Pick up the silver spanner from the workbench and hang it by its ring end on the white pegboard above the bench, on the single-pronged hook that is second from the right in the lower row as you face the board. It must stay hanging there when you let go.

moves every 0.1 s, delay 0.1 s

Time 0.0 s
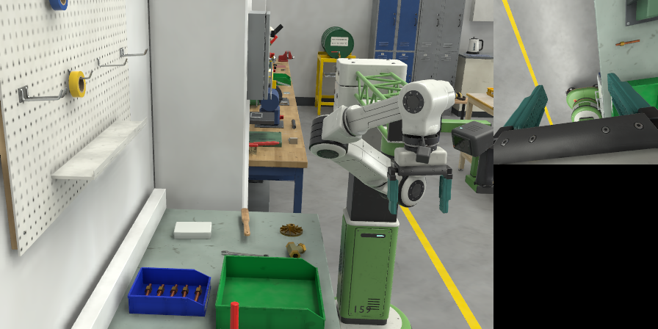C518 R591613520505600494400506505094e554592594

hold
R500498500
R500494500e500494500
R500488500e500488500
R500482501e499482500
R500478501e500479500
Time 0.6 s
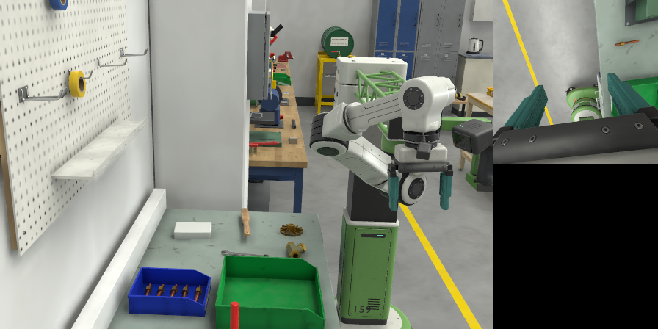C518 R591609520505600494400506505094e554587593

R500473500e502476499
R500472500e503476499
R501477500e501478500
R500480500e499480500
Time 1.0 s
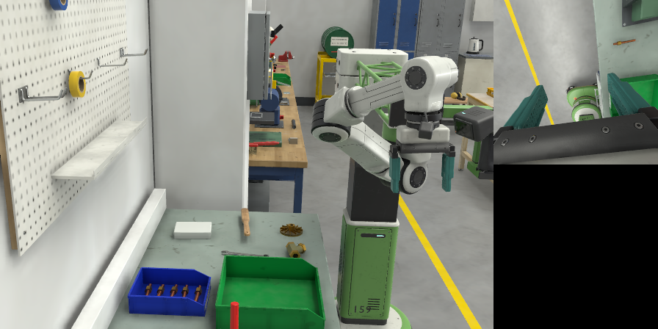C518 R591598520505600494400506505094e555578593

R500479500e499479500
R500478500e500478500
R500478501e500478500
R500478500e500478500
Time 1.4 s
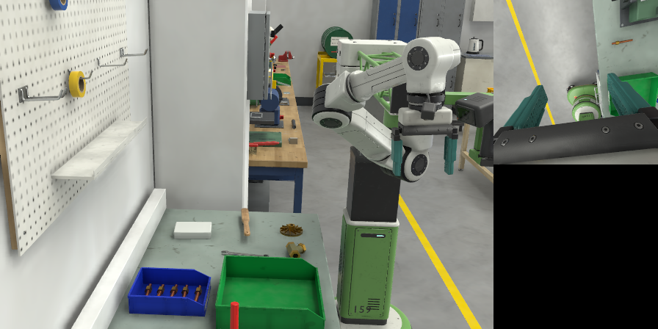C518 R591590520505600494400506505094e555569593

R500477500e500478500
R500478500e500478500
R500479501e500479500
R500480501e500480500
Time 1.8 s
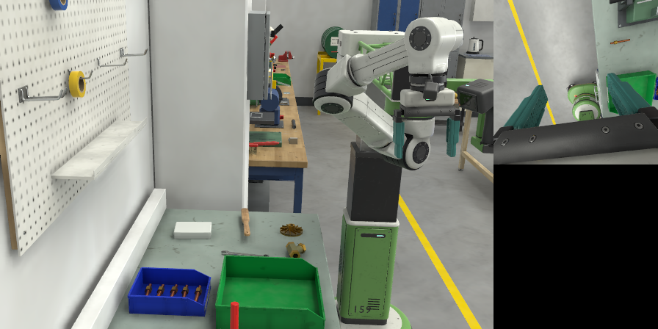C518 R591580520505600494400506505094e555559593

R500480500e500480500
R500479500e500479500
R500478500e500479500
R500479500e500479500
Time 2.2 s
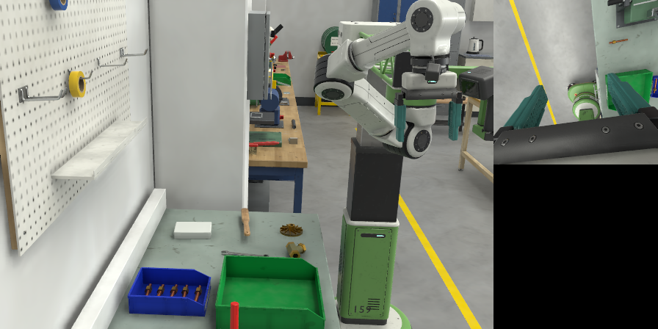C518 R591572520505600494400506505094e555551593

R500482500e499481500
R501488501e497484501
R500494501e497491502
hold
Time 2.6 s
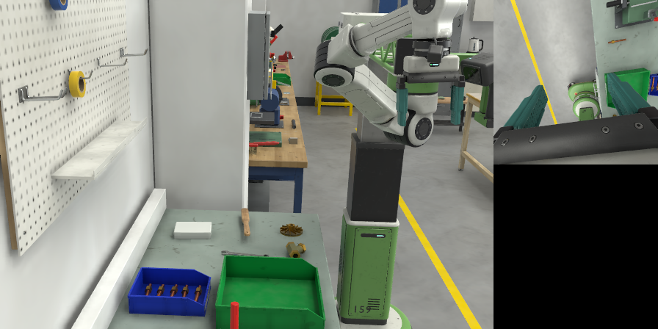C518 R591565520505600494400506505094e554544594

hold
hold
hold
hold
R493502502500504500460
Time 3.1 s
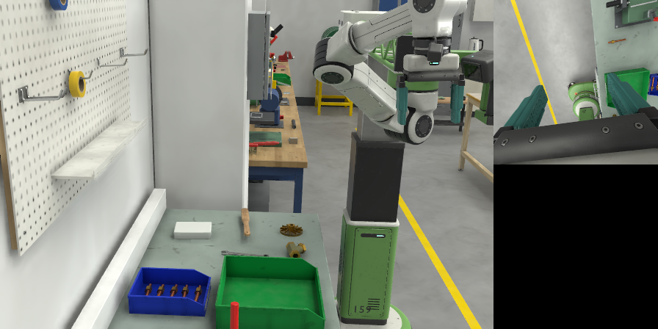C518 R591565520505600494400506505094e554544594

R485506505500509500460
R476511508499514500460
R471514511499518500500e482504524
R461519516499527499500e479503534
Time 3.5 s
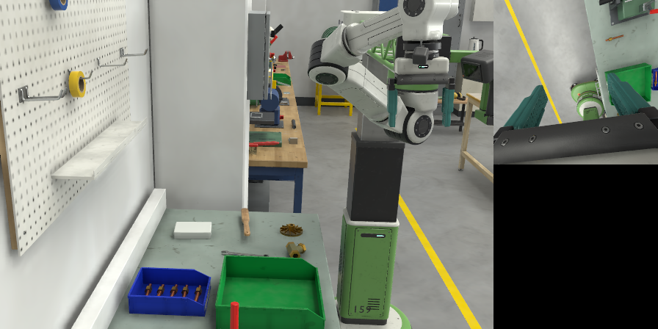C518 R583569523504600492402506520093e548546600

R453523521498535499460e477503543
R449525525498540499460e475510545
R451525526498542499467e476517541
R455525527497543498500
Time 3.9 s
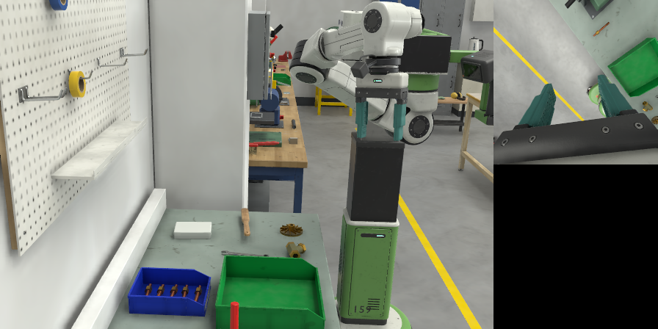C518 R564579532501599488425508566057e538550618

R458524528497544498500
R461522529497544499500e495496546
R463522529496544499500e501489546
R465521530496543499500e502492544
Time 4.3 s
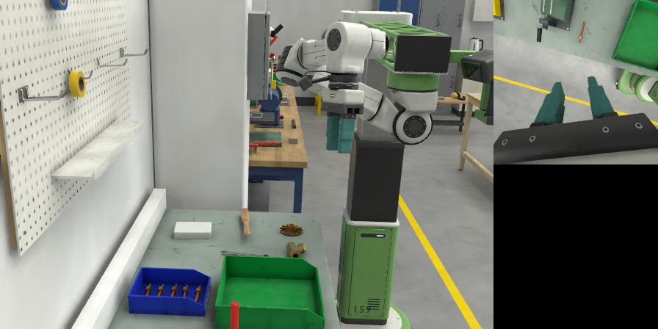C518 R547589543494599485479513597038e535550637

R467522531496543498500e502497540
R469522532495543498500e503498538
R470521533495543499500e505497536
R471521533495543499500e507497534
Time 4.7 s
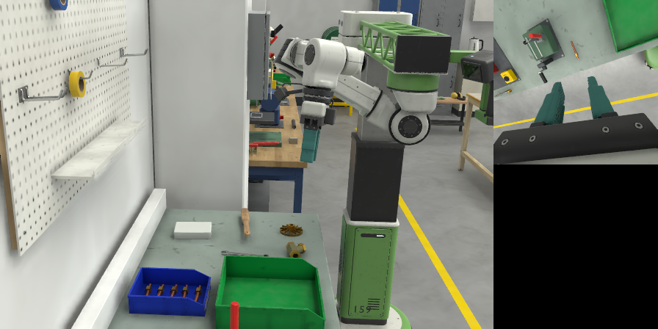C518 R533598557487598484541520589038e536549653

R473522534494544499500e508497532
R475521535493544500500e509498531
R476521536493543500500e509498529
R477522537493543500500e510499527
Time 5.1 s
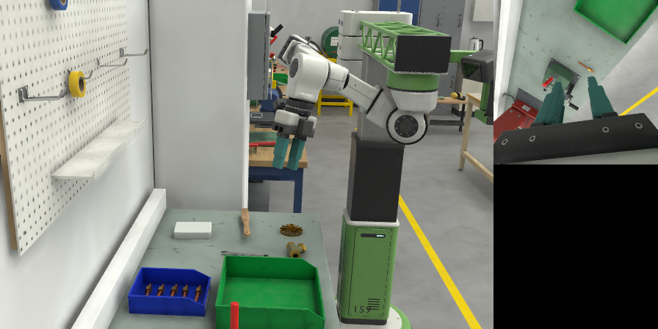C518 R523606569479597486582525552038e539548664

R478523539493543500500e510500526
R480523540492543501500e510501526
R482523541492543501500e509503524
R483525542492543501500e509505524
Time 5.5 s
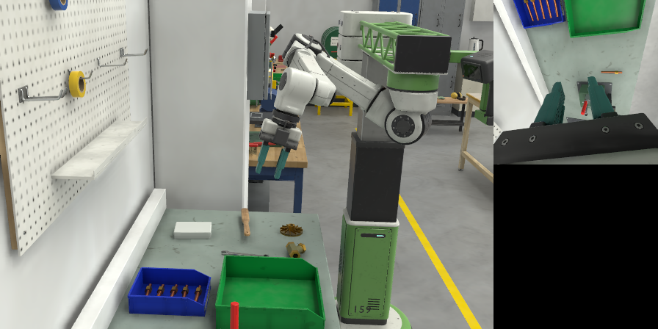C518 R513617588470595492595528483038e544549678

R484526544492543502500e509507524
R486526546491543503500e509510525
R488528548491542504500e509513526
R489530550491542504500e509517528
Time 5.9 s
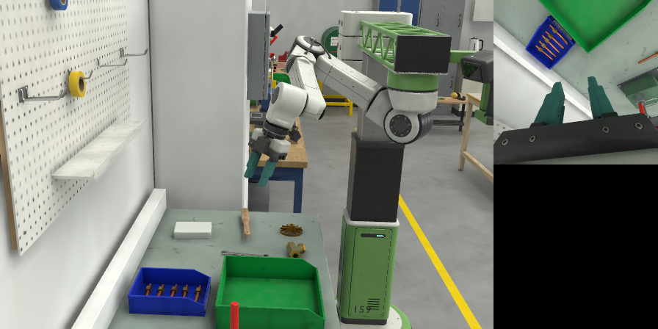C518 R506628607465594501565525428038e548553688

R491532553491542505500e510521529
R493533555492541505500e512525531
R496535556492539505500e514529532
R499536556493533505500e518531533
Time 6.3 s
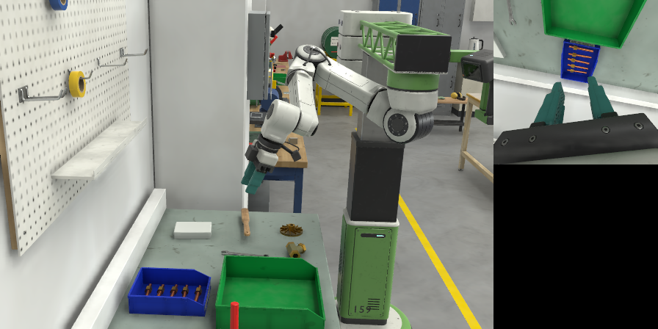C518 R503642629462592512511517402038e553563701

R502537556495524505500e523530534
R505539554498513503500e526529532
R507539552
R509540551500501500500
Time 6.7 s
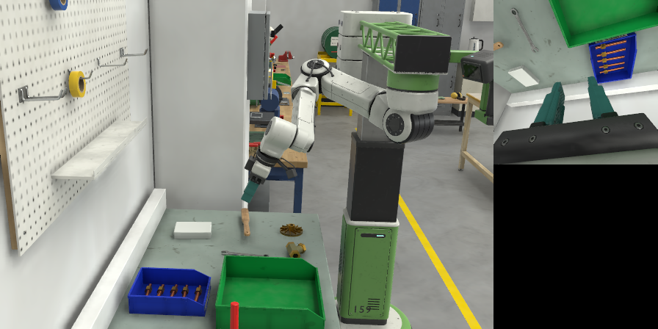C518 R504658652462591517481510402038e564576715

R511541550
R512543548e535526524
R514545546e534526520
R515547543e533530517
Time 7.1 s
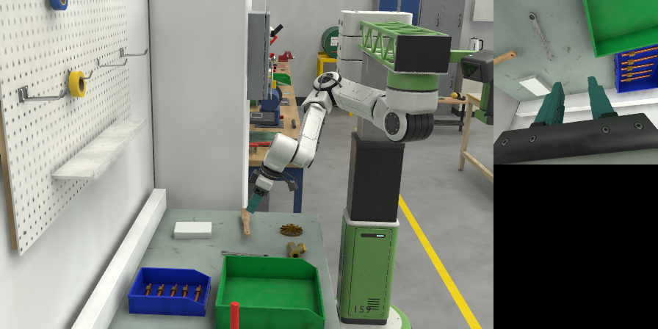C518 R509676673462591517480510403038e579587725

R516549540e530530513
R515552536e519523507
R513552531e507515502
R509547523e501517499
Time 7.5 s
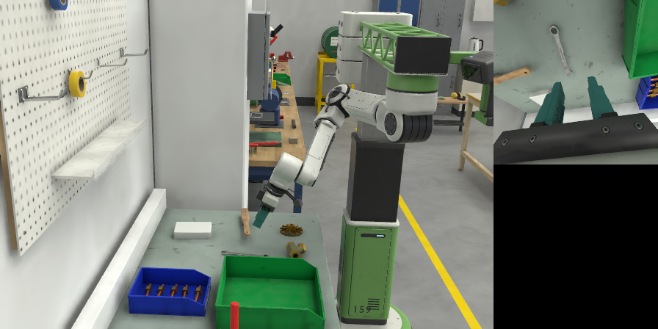C518 R515698689462591517480510403038e587597729

R506541514e501524498
R503529507e501521498
R501518503e500515498
R500508501e500507499
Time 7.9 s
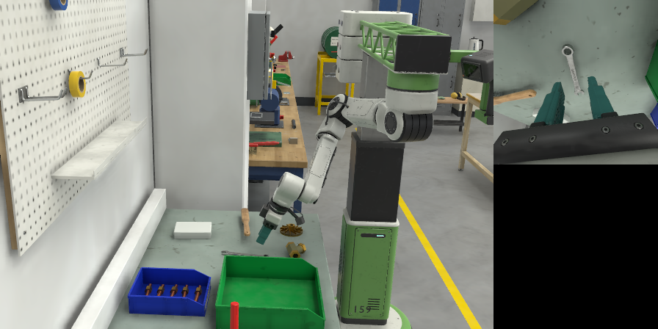C518 R517713694462591517480510403038e587606728

Re501503500
hold
hold
hold
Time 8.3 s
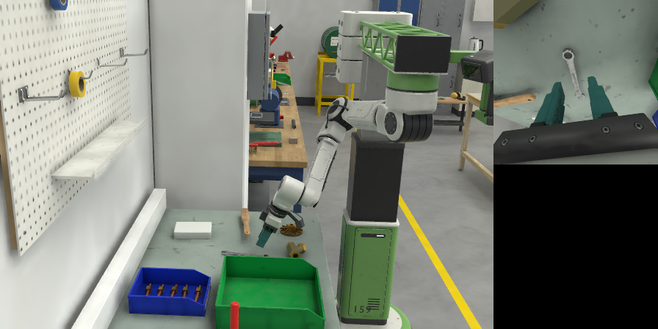C518 R517714695462591517480510403038e588606728

R496502502500500500488
R492506505
R485512508499500499500
R481517510499501499500
R480522511
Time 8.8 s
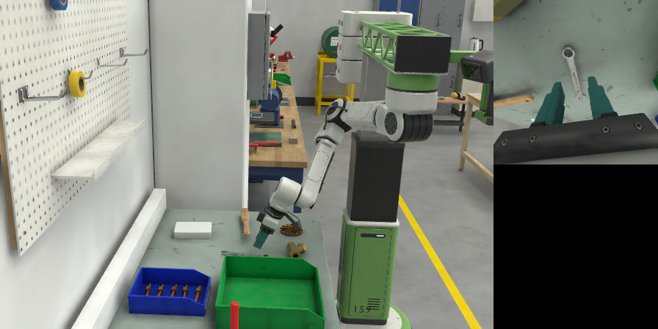C518 R512718697463591517480510402037e584609726

R483524509499501500500
R490520506
R495513502
R499506501
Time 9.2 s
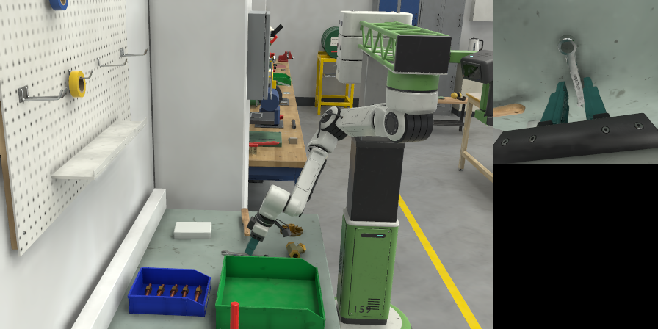C518 R507726700463592516479509403026e581615724

R500502500
hold
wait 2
R500501500
R500503500
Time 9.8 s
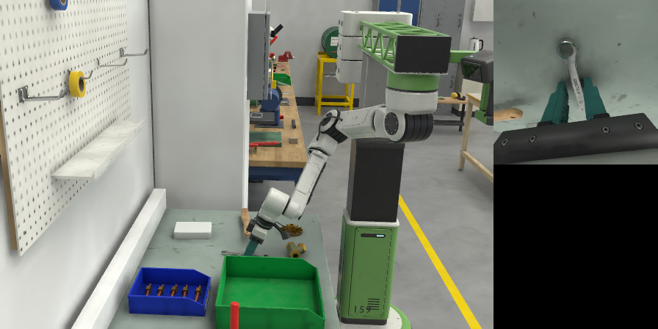C518 R506728700463592516479509403026e581616723

R500504500
R500500500
hold
hold
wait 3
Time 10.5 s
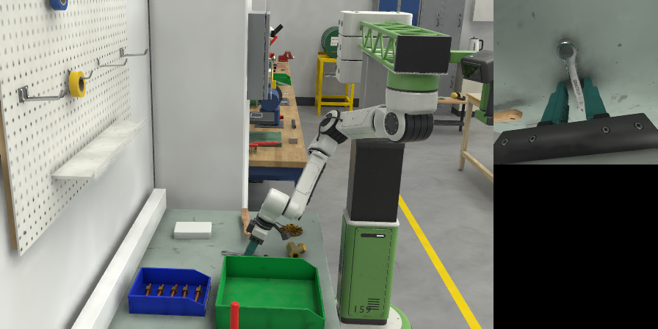C518 R506729700463592516479509403026e581617723

R500501500
R500502500500499500474
hold
hold
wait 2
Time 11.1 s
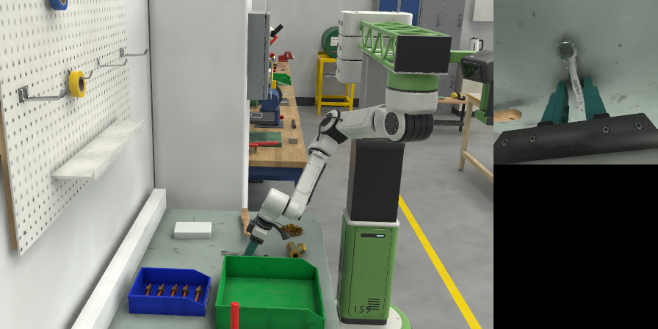C518 R506729700463592515480508402019e581617723

hold
hold
hold
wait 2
R501501501e503504500
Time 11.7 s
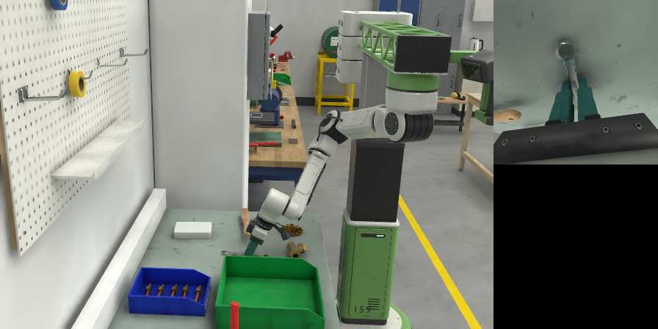C518 R506729700463592515480508402012e581617723

Re509510501
Re513515501
R500498500e514514501
R500492500e512507502
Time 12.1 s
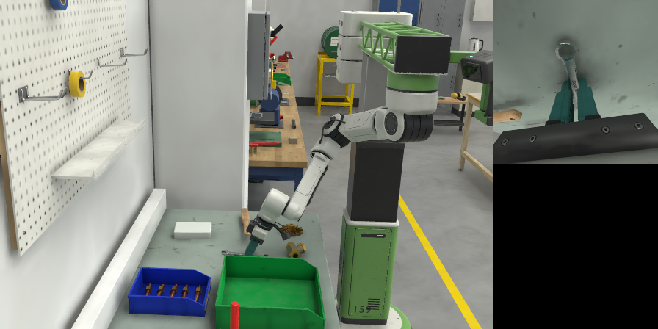C518 R507729700463592516480509402012e584620724

R500480500
R500464500
R498450499502496500500
R496441498505488500500
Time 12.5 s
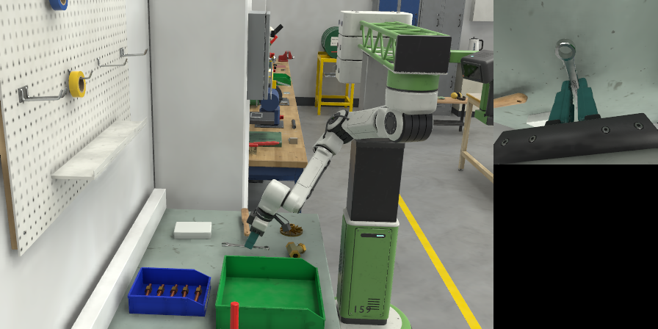C518 R506715700463591516482510402012e588613727

R493436496509480500500e489437505
R490435494511475500500e487429500
R488437492512474500500e487431494
R487441491513473500500e490435490
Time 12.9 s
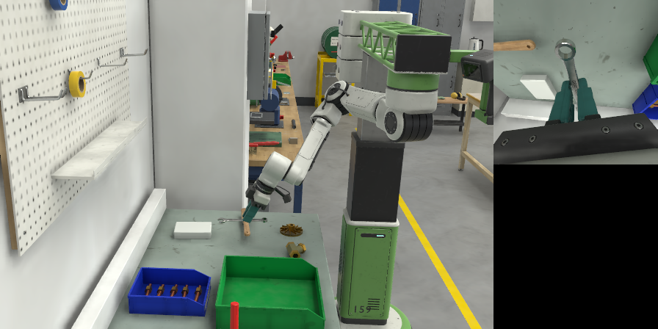C518 R503688698457589516514524404012e584585728

R486445490513473500500
R485447490513473500500e497452487
R484449489514474501500e504467492
R484452489514474501500e509476496
